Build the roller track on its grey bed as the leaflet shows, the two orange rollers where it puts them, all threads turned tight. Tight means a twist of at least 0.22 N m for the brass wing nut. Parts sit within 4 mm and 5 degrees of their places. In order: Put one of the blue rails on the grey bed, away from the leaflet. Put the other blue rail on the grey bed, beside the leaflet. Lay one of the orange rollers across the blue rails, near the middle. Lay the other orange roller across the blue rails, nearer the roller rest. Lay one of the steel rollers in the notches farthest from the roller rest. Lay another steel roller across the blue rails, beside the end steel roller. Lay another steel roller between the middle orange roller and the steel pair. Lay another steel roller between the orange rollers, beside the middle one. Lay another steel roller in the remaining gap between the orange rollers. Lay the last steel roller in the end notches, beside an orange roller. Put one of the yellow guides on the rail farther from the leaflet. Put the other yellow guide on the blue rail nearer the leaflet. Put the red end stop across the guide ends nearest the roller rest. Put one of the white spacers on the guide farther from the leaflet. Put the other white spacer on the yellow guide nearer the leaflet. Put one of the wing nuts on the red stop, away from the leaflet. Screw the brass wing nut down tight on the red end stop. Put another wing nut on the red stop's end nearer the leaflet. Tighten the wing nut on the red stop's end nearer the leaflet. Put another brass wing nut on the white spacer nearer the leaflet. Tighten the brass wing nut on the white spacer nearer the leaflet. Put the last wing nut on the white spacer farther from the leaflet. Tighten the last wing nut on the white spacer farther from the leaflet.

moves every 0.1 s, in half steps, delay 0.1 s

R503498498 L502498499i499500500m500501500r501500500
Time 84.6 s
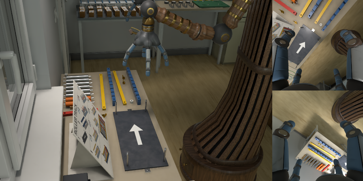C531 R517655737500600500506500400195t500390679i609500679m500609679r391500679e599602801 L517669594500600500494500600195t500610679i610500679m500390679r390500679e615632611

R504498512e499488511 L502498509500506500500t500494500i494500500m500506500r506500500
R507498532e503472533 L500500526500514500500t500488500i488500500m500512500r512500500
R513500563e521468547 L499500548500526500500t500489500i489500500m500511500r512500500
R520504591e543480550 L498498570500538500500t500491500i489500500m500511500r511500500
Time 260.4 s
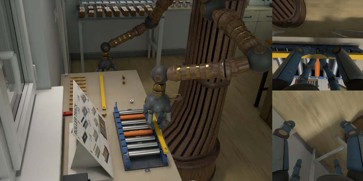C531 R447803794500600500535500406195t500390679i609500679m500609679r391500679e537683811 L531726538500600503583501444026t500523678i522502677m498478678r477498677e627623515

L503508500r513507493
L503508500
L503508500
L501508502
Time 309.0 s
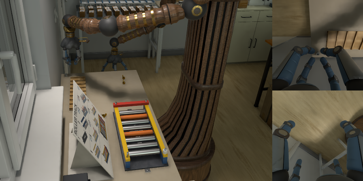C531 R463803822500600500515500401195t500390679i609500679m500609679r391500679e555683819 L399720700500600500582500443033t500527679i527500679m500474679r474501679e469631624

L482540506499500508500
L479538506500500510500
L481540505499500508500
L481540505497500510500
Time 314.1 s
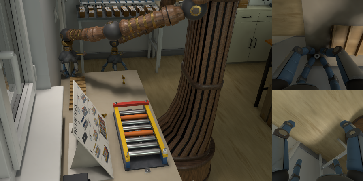C531 R463803822500600500515500401195t500390679i609500679m500609679r391500679e555683819 L394743698500600500582500443032t500526679i526500679m500474679r475500679e474641636

Lt500494500i495500500m500505500r504500500
Lm500505500r504500500
Lt500494500i495500500m500506500r505500500
Lt500494500i495500500m500506500r505500500
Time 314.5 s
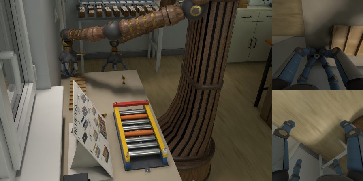C531 R463803822500600500515500401195t500390679i609500679m500609679r391500679e555683819 L394743698500600500582500443022t500520679i522500679m500478679r478500679e474641636

Lt500494500i495500500m500506500r505500500
Li495500500m500503500r505500500
Lt500499499i500500499m500501499r505500500
Lt500496498i497500498m500504498r501500499
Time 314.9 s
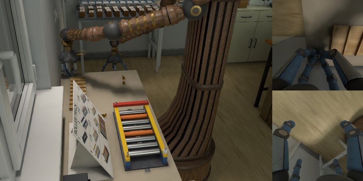C531 R463803822500600500515500401195t500390679i609500679m500609679r391500679e555683819 L394743698500600500582500443016t500516680i519500680m500481680r483500680e473641636

Lt500493497i492500496m500509496r505500497
Li491500496m500510495r506500496
Li493500497m500509496r505500497
hold
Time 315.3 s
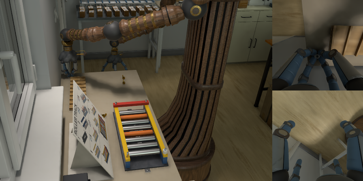C531 R463803822500600500515500401195t500390679i609500679m500609679r391500679e555683819 L394743698500600500582500443014t500515680i518500679m500482680r484500679e473641636

hold
L505494496
L510482487
L516468472e489488450
L528456451e489482413
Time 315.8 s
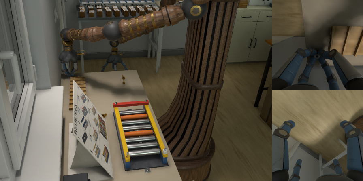C531 R463803822500600500515500401195t500390679i609500679m500609679r391500679e555683819 L395740696500600500582500443014t500515680i518500679m500481680r483500679e472640629

L540448434t500494496i492500496m500510495r506501497e491482390
L546444422t500493496i491500496e501484383
L548444418m500511495r507500497e509482387
L548446415e512482397
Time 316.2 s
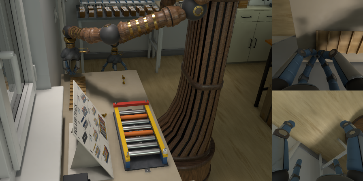C531 R463803822500600500515500401195t500390679i609500679m500609679r391500679e555683819 L402731684499600500582501443014t500515680i518500679m500482680r484500678e472637608

L548446415e519482400
L548444415e524482403
L548446415e528480408
L550448414e531478413
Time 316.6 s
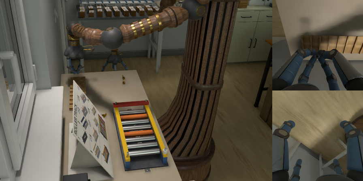C531 R463803822500600500515500401195t500390679i609500679m500609679r391500679e555683819 L412719666499600500582501443014t500515680i518500679m500482680r484500679e476633584

L549450412e535478415
L550454411e541480415
L550458408e545484420
L551464405e550484421
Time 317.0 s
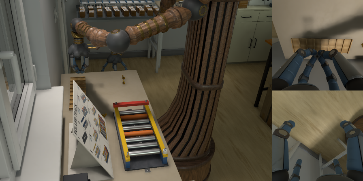C531 R463803822500600500515500401195t500390679i609500679m500609679r391500679e555683819 L422709647499600500582501443014t500515680i518500679m500482680r484500679e485628563

L551472405e556484422
L550480404e561488425
L550484401e566492429
L550492401e570490431
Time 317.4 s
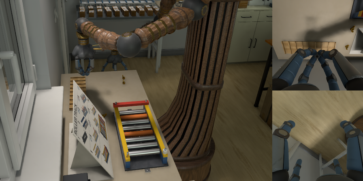C531 R463803822500600500515500401195t500390679i609500679m500609679r391500679e555683819 L434702625499600500582501443014t500515680i518500679m500482680r484500679e502625541

L550498401
L550502401
L550506401
L549506399e582496449
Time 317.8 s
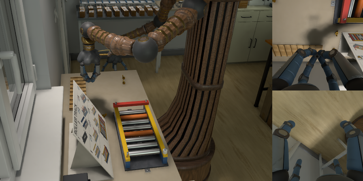C531 R463803822500600500515500401195t500390679i609500679m500609679r391500679e555683819 L443702606499600500582501443014t500515680i518500679m500482680r484500679e516624530

L547506401e580486453
L548506402
L548508402
L547506401
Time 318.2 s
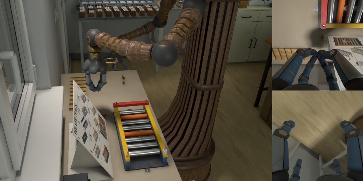C531 R463803822500600500515500401195t500390679i609500679m500609679r391500679e555683819 L454704585500600501582501443014t500515680i518500679m500482680r484500679e535623519

L547506401e582488472
L547508401e579486477
L546510402e577490481
L546510402t500494497m501512494r507500496e575492485
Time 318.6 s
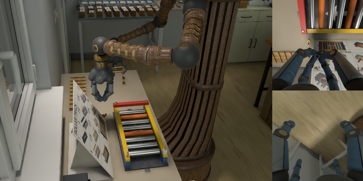C531 R463803822500600500515500401195t500390679i609500679m500609679r391500679e555683819 L465706560500600501582500443014t500515680i518500679m500482680r484500679e559621512

L546508402e573492489
L546510402e570490492
L546512402
L544512403
